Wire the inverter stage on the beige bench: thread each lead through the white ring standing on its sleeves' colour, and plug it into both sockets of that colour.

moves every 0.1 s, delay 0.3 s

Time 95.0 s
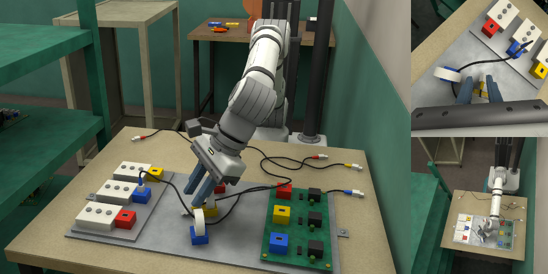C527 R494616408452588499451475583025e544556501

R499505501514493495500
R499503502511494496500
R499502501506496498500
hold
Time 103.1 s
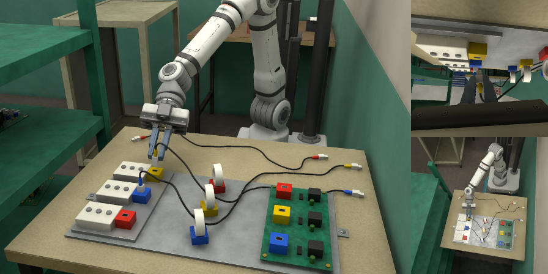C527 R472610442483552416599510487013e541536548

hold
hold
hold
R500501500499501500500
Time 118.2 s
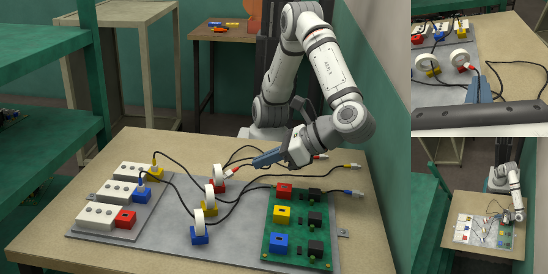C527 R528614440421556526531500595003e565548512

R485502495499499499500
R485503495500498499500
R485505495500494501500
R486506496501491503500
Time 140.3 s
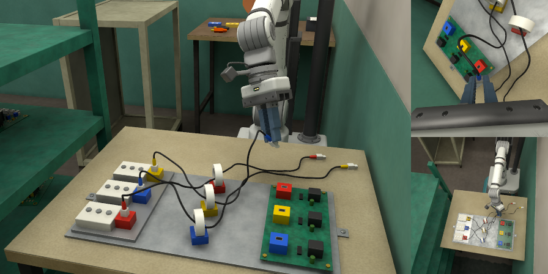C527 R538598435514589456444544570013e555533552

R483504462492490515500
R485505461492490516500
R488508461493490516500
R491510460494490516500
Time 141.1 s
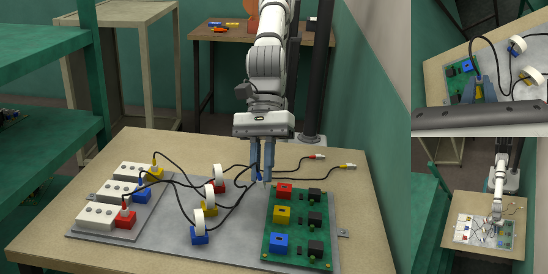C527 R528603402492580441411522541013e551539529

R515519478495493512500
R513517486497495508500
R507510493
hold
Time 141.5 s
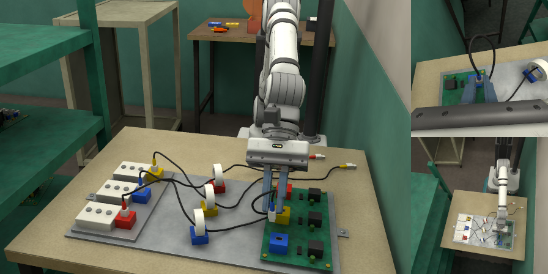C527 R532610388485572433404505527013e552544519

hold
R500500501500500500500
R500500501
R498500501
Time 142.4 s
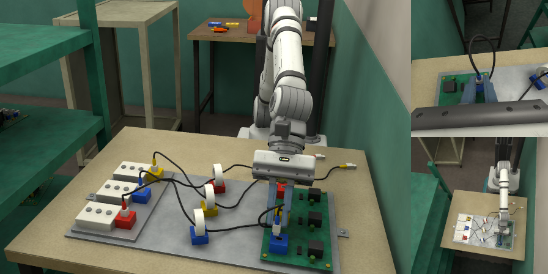C527 R532614386482570431403500526013e553546515

R503504500500500500500
R518503498500497500500
R525501497500495500500
R526499497500494500500
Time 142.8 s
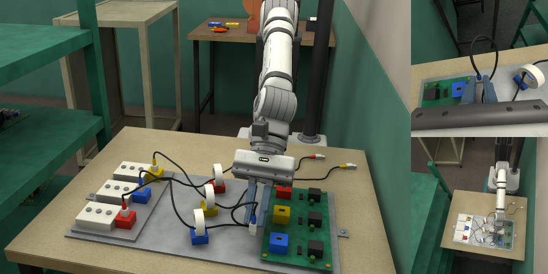C527 R523615387478570432405500532013e550546515

R521499498500495500500
R512500499
hold
hold
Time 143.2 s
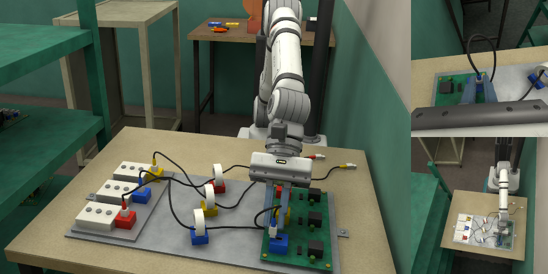C527 R533615386482570431403500525013e553546515

hold
hold
R500499500500500501500
R500500500
R500501500500500501500
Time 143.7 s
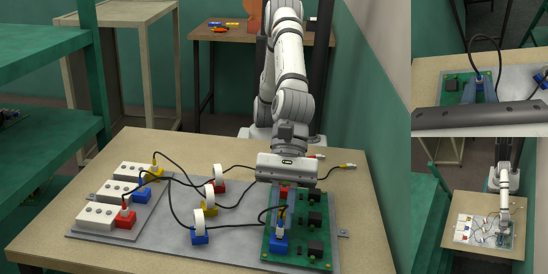C527 R535615386483570431403500524013e554546515

R500504500
R500505500
R500507500
R499511500
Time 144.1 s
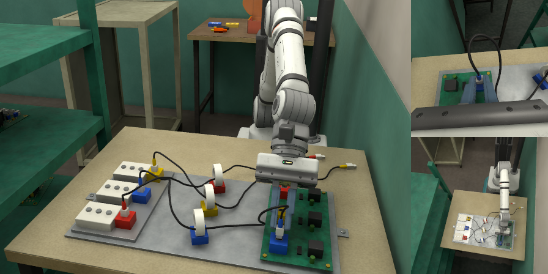C527 R535616386482570431403499524013e554546515

R499515499502500500500
R499518499504501499500
R499521498505501499500
R499524498505500499500
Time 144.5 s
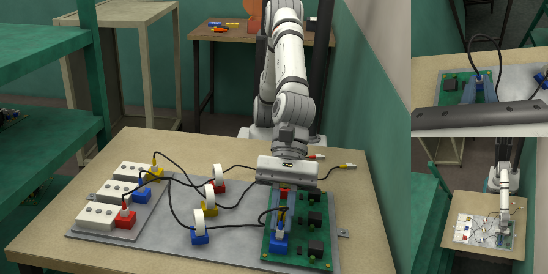C527 R535617386482569430403499524013e554546514

R499524498
hold
hold
hold
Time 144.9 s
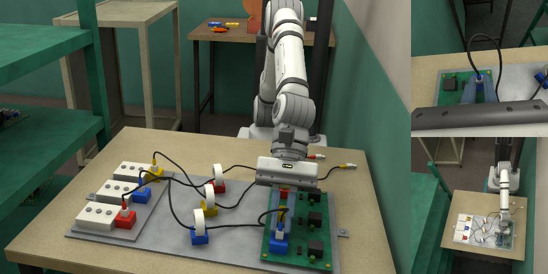C527 R535617386482569430403499524013e554546514

R499514499
R499509499503500500500
R499503500501500501500
R500498500500501501500
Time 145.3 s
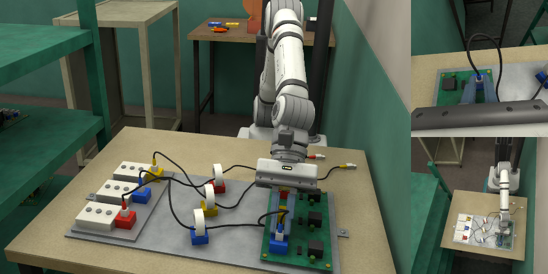C527 R535618386483570431403499524013e554547513

R500497500
hold
R499497500499500500500
hold
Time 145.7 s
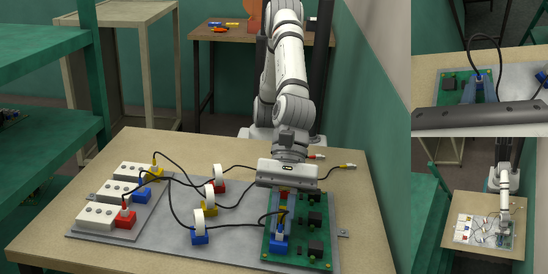C527 R535618386482570431403499524013e554546514

hold
R500499500500500500500
hold
hold
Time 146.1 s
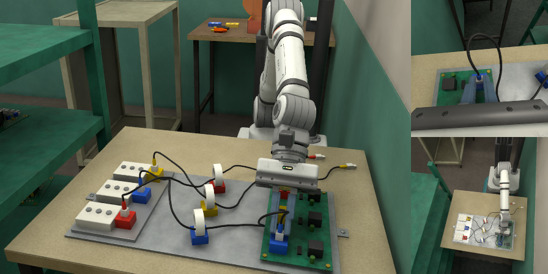C527 R535618386482571432403499524013e554546514

hold
hold
hold
hold
hold
R500500500500500500510
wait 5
R502493507501502497500
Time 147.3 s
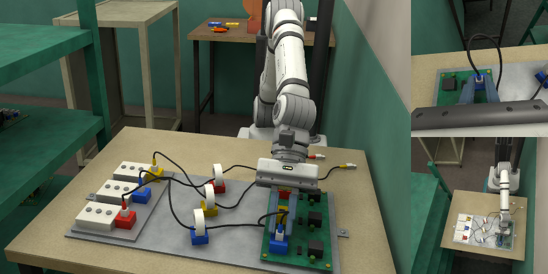C527 R535618386482571432403499524022e554546514

R504487514503505494500
R507482521506508490500
R509484524508510488500
R511484527509511487500
R512485529509510487500
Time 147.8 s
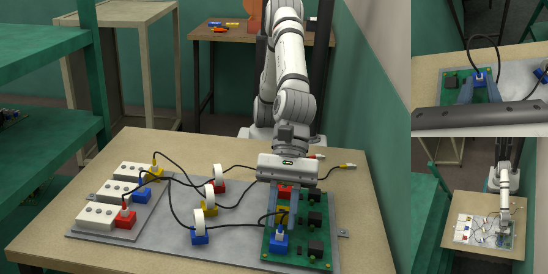C527 R536616388483573433404502528023e554545516

R513487529509510487500
R514488529509510487500
R515490529510510487500
R515491529510510486500
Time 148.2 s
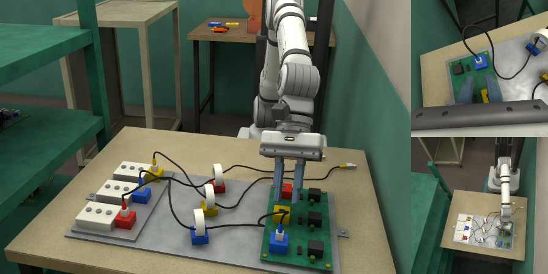C527 R540609399488583445411515542023e555542523

R516493529510510486500
R517494530510509487500
R518495530511509487500
R518496529511509486500
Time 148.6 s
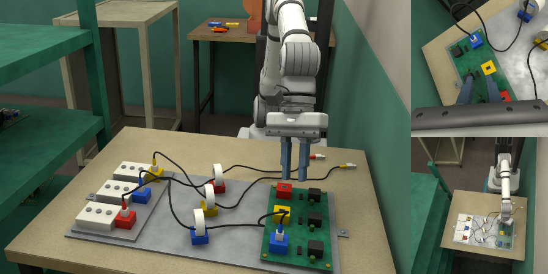C527 R546605411497590458422524557023e555539528

R519498529511509486500
R520499529511509487500
R520500529511508487500
R521502528511508486500
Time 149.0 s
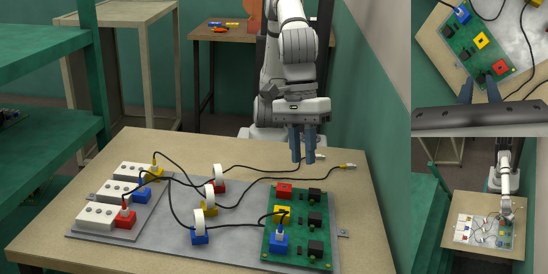C527 R553602423510595471436529571023e556538533

R521504528511508486500
R522504528511508486500
R523507526511507486500
R524508525511507486500
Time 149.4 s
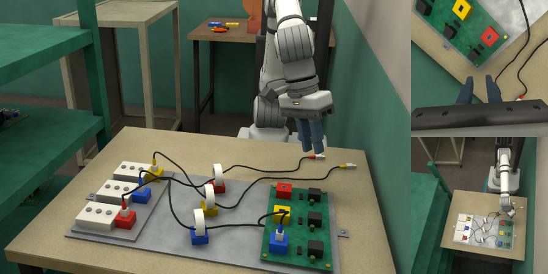C527 R563603437528595484453528584023e556536539

R524510525511507486500
R524512524511507486500
R524515522511506486500
R524518519512506486500
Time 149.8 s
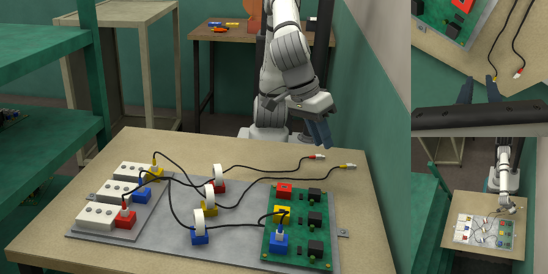C527 R572606448545589495467522592023e556535542

R524521516512506486500
R523523513511505486500
R519522509509504488500
R514519506507503490500
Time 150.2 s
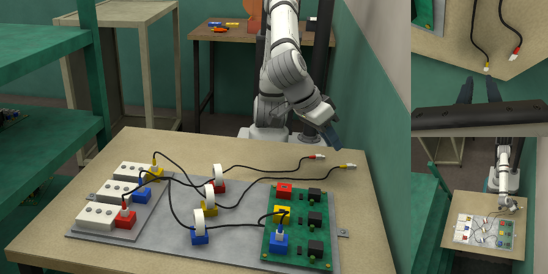C527 R581611456560580503478513597023e556535542

R507511503504502494500
hold
hold
hold
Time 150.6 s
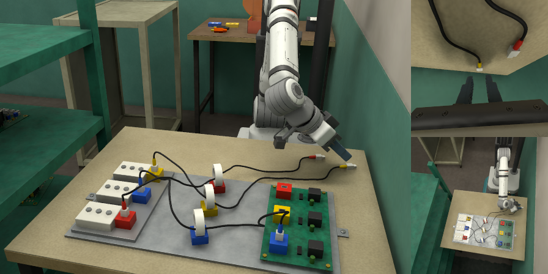C527 R589620460573568508486503599023e556537537

R503504500501500500500
R505509501
R506512501501500500500
R505511501501500500500
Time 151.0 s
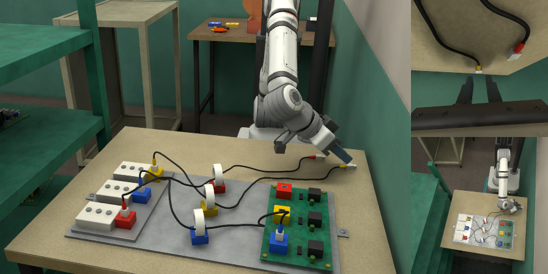C527 R590621460575566509487502599023e555537536

R504510500
R503508500
hold
hold
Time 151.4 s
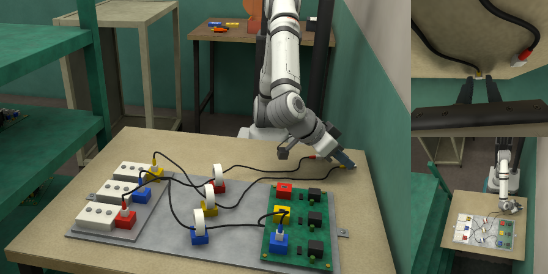C527 R592626460575566510487500599023e556538534

hold
R500500500500500500477
hold
hold
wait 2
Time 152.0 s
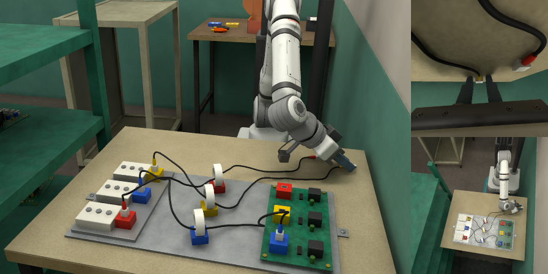C527 R593628460575566510487500599023e556538532

hold
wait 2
R495490498497499501500
R490480494492499502500
R484473492487497504500
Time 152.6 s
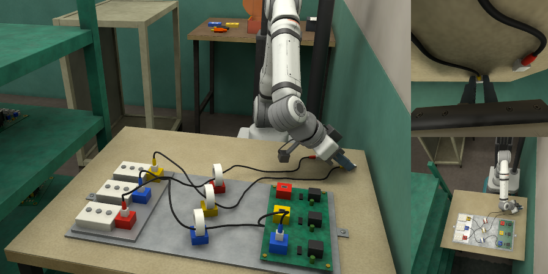C527 R593628460575566510487500599013e556538532

R482473490484496505500
R479475488483495506500
R477478487482495507500
R475481486482495509500
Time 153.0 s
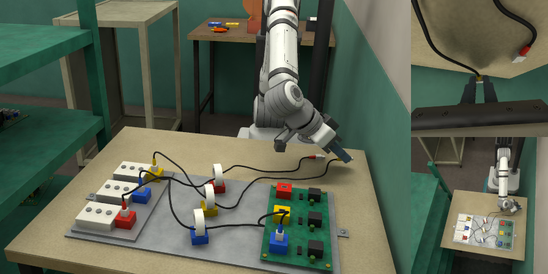C527 R588619458572569503484512598013e556536537

R475482486483496510500
R474485485483495510500
R473486484483495510500
R472488484484495511500
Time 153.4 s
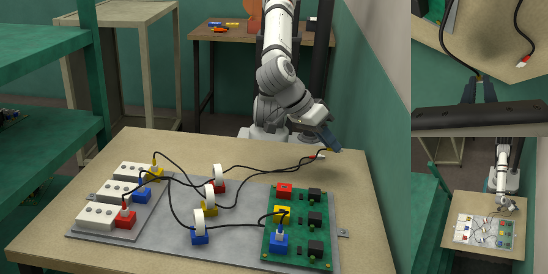C527 R577610452563577488473536589013e555534546

R472489484485495513500
R473491484486495513500
R472492484486495514500
R471493483486496514500
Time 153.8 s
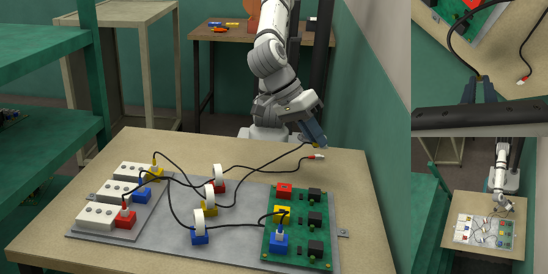C527 R567605446553581476461549578013e555534548

R470494482487497515500
R465496479488500516500
R461498476489503516500
R458503473489505516500
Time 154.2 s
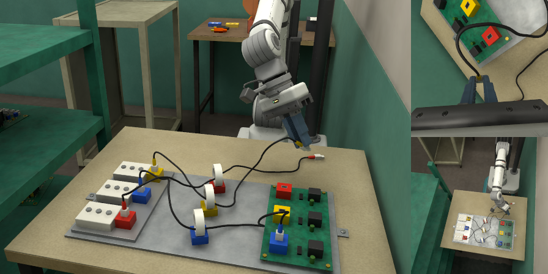C527 R555602439539584462446554565013e555534550

R457507471490506517500
R461512470491504517500
R469515470492501518500
R482517472494498518500
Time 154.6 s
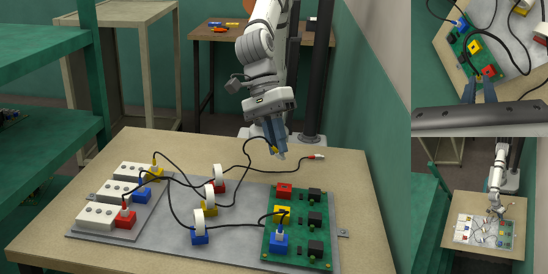C527 R539602429518583448436550558013e554534548

R494516475495494518500
R503514479497491517500
R507511484498489517500
R510508487499489517500
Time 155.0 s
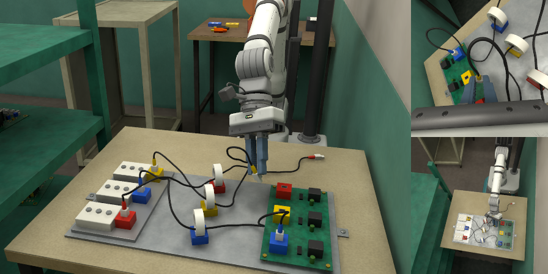C527 R528609415496579439423536552013e552536538

R512507490500488516500
R515506491501488515500
R517504493501488513500
R519503494501490510500
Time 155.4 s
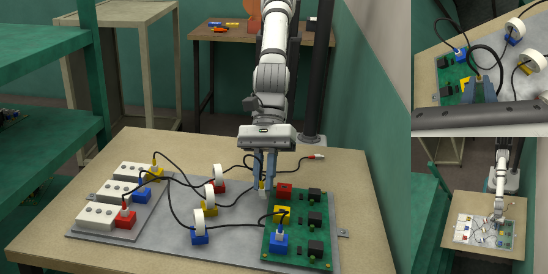C527 R531612410488576437410519540013e553537535

R517502495501493507500
R511501497
hold
hold
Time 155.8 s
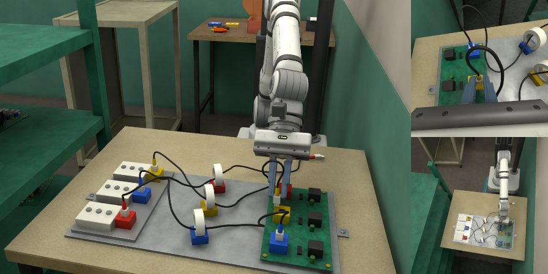C527 R539614407485575436403501524013e556538532

R500501500500499500500
R500502500500499501500
R501503500
R501503500
